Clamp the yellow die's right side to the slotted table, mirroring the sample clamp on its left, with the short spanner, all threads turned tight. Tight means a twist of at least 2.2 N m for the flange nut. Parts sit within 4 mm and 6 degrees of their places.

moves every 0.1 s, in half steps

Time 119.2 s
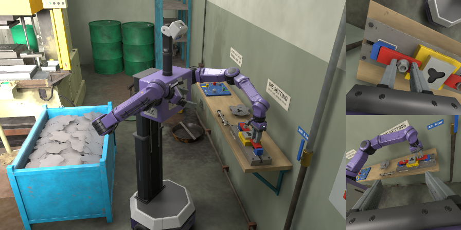C527 R526648580577544547536531412094e419675562 L625727608501600500457500590031e600657687

L500498500500344500500
L500500500500344500500
L500500500500344500500
L500500500500346500500
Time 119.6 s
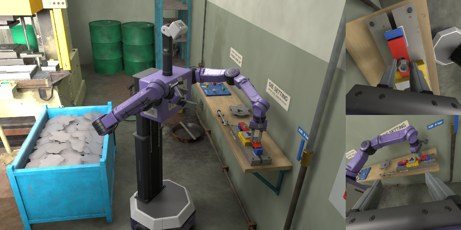C527 R526648580577544547536531412094e419675562 L625726608500600500403500525031e599657687

L500500500500346500500
L499500502500344500500
L499500502500344500500
L501500503500344500500
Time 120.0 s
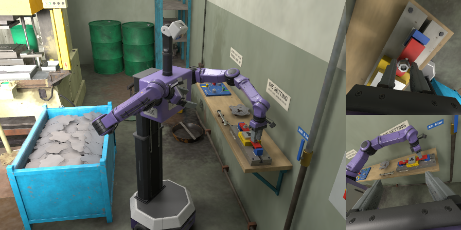C527 R526648580577544547536531412094e419675562 L625726608500600501419500442031e600658687

L500500500500344500500
L500500500500344500500
L500500500500344500500
L500500500500344500500
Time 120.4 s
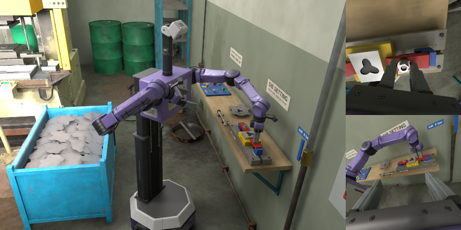C527 R526648580577544547536531412094e419675562 L625726608499600500492500400031e600659687

L500500500500344500500e504512502
L500500500500346500500
L500500500500346500500
L500500500500344500500
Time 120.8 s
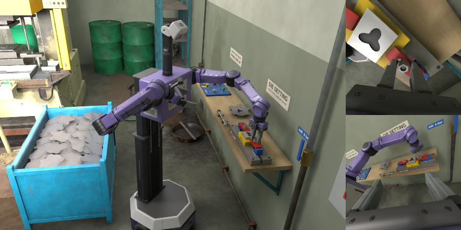C527 R526648580577544547536531412094e419675562 L625726608500600500571500430031e600661688

L500500500500344500500
L500500500500344500500
L500500500500352500500
L500500500500392500500
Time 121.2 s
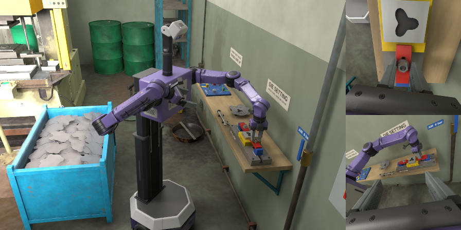C527 R526648580577544547536531412094e419675562 L625727608500600499600500507031e601662688

L499500502500440500480
hold
hold
hold
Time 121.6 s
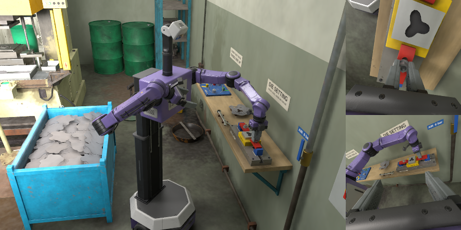C527 R526648580577544547536531412094e419675562 L625727608500600500597500524019e601663688

L500500500500508500500
L500500500500548500500
L500500500500596500500
L500500500500632500500
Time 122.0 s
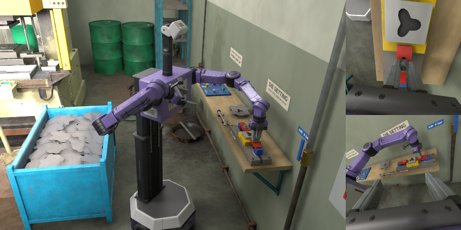C527 R526648580577544547536531412094e419675562 L625727608500600499600500493018e601662688

L500500500500648500500
L500500500500652500500
L500500500500654500500
L500500500500656500500
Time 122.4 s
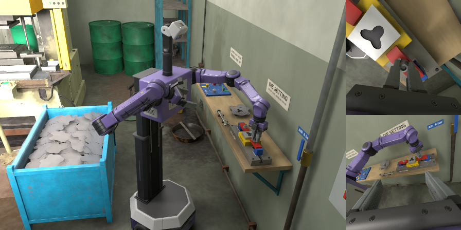C527 R526648580577544547536531412094e419675562 L625727608499600500561500421018e601661688

L500500500500656500500
L500500500500656500500
L499500502500656500500
L499500502501656498500
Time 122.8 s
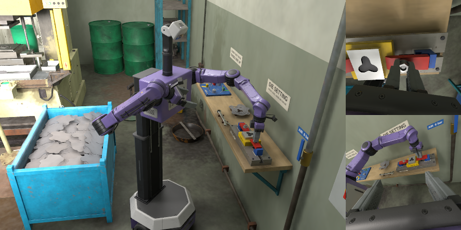C527 R526648580577544547536531412094e419675562 L625727608499600500478500402018e600660687

L499500502501656498500
L502500501501656498500
L502500501500656500500
L502500501500656500500
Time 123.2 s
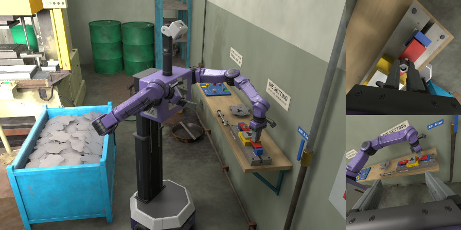C527 R526648580577544547536531412094e419675562 L625727608500600500411500454018e600659687

L502500501500656500500
L502500501501656498500
L502500501501656498500
L502500501501656498500
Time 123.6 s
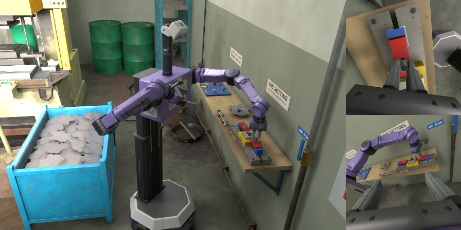C527 R526648580577544547536531412094e419675562 L625727608500600500408500539018e600658687

L502500501500656500500
L500500500500656500500
L500500500500656500500
L500500500500656500500
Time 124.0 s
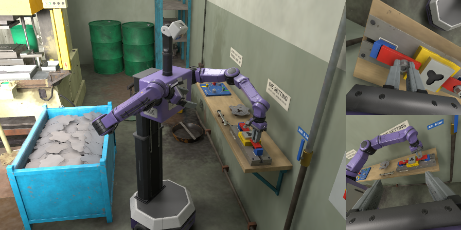C527 R526648580577544547536531412094e419675562 L625727608500600500470500596018e599657687

L500500500500648500500
L500500500500606500500
L500500500500560500513
hold
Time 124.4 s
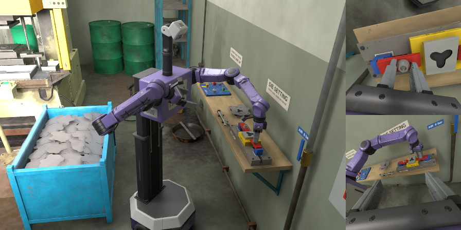C527 R526648580577544547536531412094e419675562 L625727608500600500526500596031e599657687

hold
hold
hold
hold
L500500500500452500500
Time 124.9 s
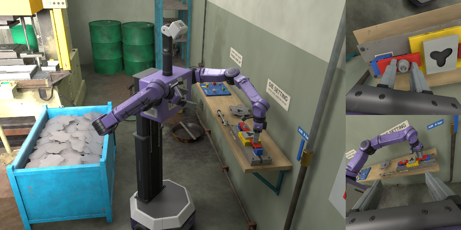C527 R526648580577544547536531412094e419675562 L625727608500600500527500596031e599657687

L500500500500402500500
L500500500500364500500
L500498500500350500500
L500498500500346500500
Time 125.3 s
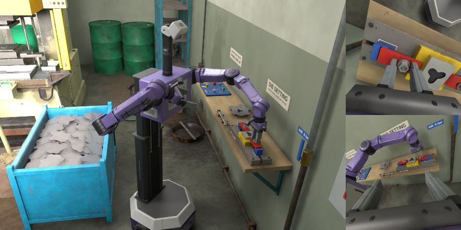C527 R526648580577544547536531412094e419675562 L625727608500600500457500590031e599657686

L499500502500346500500
L499500502500344500500
L501500503500344500500
L502500501500344500500
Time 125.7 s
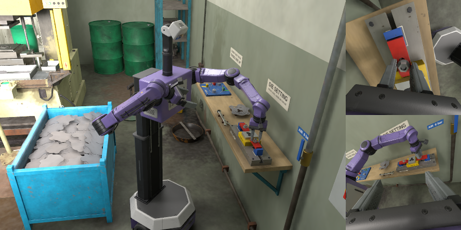C527 R526648580577544547536531412094e419675562 L625727608500600500403500525031e600658687

L500500500500344500500
L500500500500344500500
L500500500501344498500
L500500500501344498500
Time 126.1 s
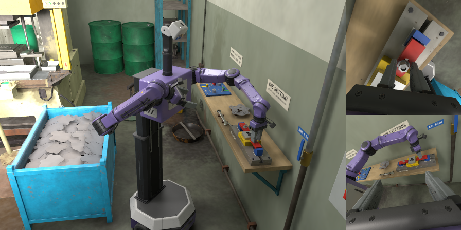C527 R526648580577544547536531412094e419675562 L625727608500600501419500442031e600658687

L500500500501346498500
L500500500500346500500
L499500502500344500500
L499500502500344500500
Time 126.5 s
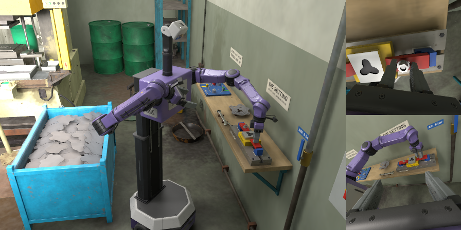C527 R526648580577544547536531412094e419675562 L625727608500600501492500400031e600659687

L500500500500344500500
L500500500500344500500
L500500500500344500500
L500500500500344500500
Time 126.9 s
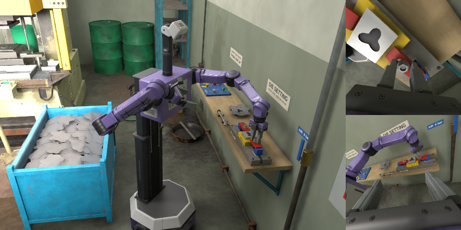C527 R526648580577544547536531412094e419675562 L625727608499600500571500430031e600660687

L500500500500344500500
L500500500500346500500e504516502
L500500500500354500500
L500500500500394500500
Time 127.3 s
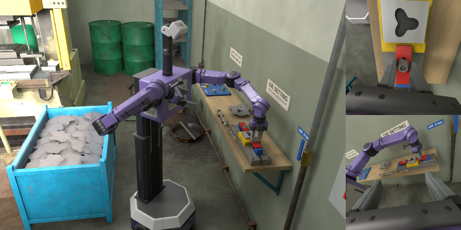C527 R526648580577544547536531412094e419675562 L625727608500600500600500507031e601663688

L500500500500438500480
hold
hold
hold
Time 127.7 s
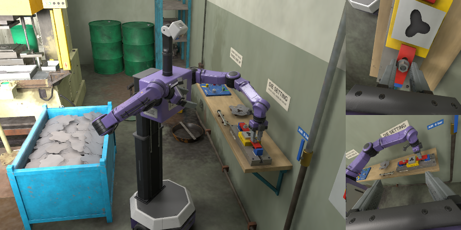C527 R526648580577544547536531412094e419675562 L625727608500600500597500524027e601663688

hold
hold
L499500502500508500500
L499500502500548500500
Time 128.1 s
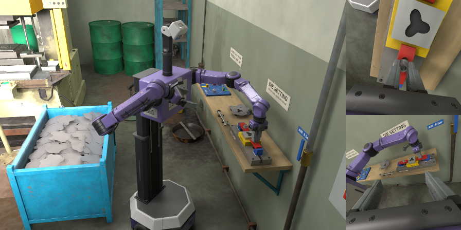C527 R526648580577544547536531412094e419675562 L625727608500600499598500522019e601663688

L499500502500592500500
L499500502500626500500
L499500502500640500500
L499500502502646501500
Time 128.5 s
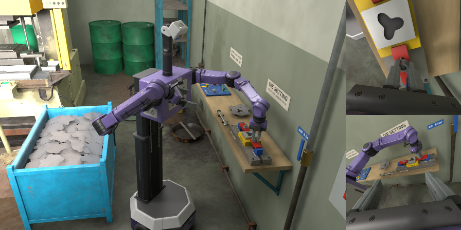C527 R526648580577544547536531412094e419675562 L625727608500600499590500457019e601662688

L502500501502648501500
L502500501500648500500
L502500501500648500500
L502500501499648497500
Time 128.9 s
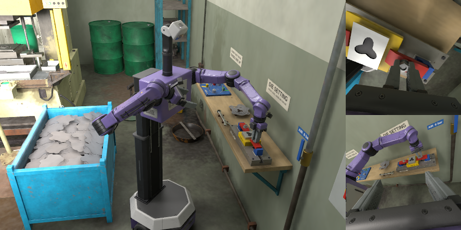C527 R526648580577544547536531412094e419676562 L625727608499600500529500404018e600661687

L502500501501648498500
L502500501501650498500
L502500501501650498500
L502500501500648500500
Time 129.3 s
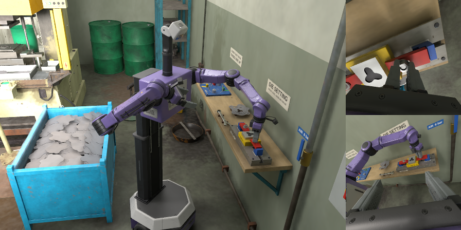C527 R526648580577544547536531412094e419676562 L625727608500600501448500414018e600660687

L502500501500648500500
L502500501500648500500
L502500501498648499500
L502500501498648499500
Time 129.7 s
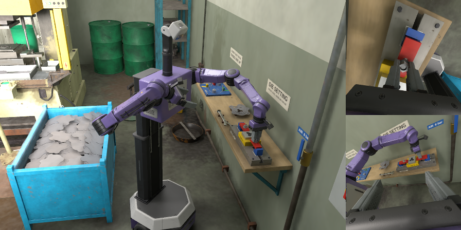C527 R526648580577544547536531412094e419675562 L625727608500600501402500480018e600659687

L502500501498650499500
L502500501500650500500
L500500500501650498500
L500500500501648498500
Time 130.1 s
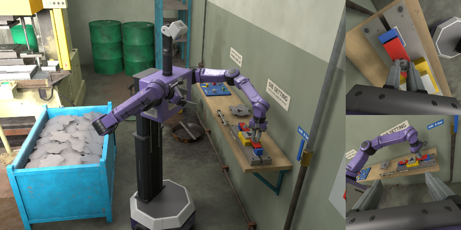C527 R526648580577544547536531412094e419675562 L625727608500600500420500560018e600658687

L500500500500648500500
L500500500500648500500
L500500500500640500500
L500500500500602500500
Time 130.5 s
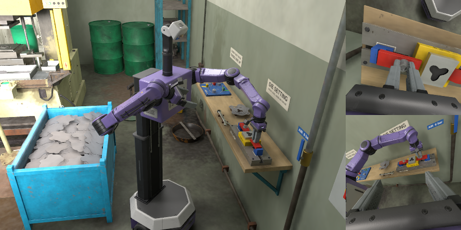C527 R526648580577544547536531412094e419675562 L625727608500600500487500599018e600657687

L500500500500558500513
hold
hold
hold
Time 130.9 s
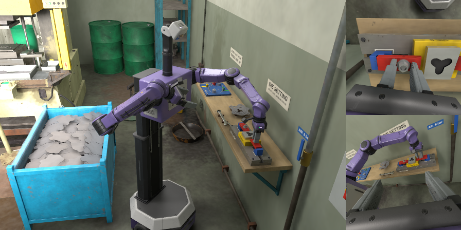C527 R526648580577544547536531412094e419675562 L625727608500600500504500600031e599657687

hold
hold
L500498500500452500500
L500500500500404500500
L500500500500364500500
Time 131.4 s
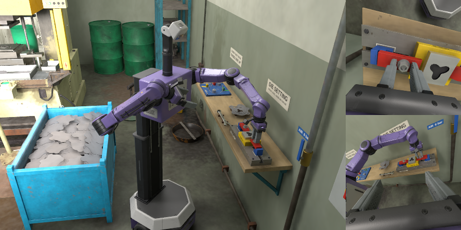C527 R526648580577544547536531412094e419675562 L625727608500600500474500597031e599657687

L499500502500350500500
L499500502500346500500
L499500502500344500500
L500500500500344500500
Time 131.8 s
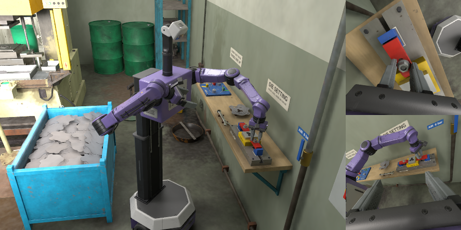C527 R526648580577544547536531412094e419675562 L625727608500600500410500544031e600658687

L500500500500344500500
L500500500500344500500
L500500500500344500500
L502500501501344498500
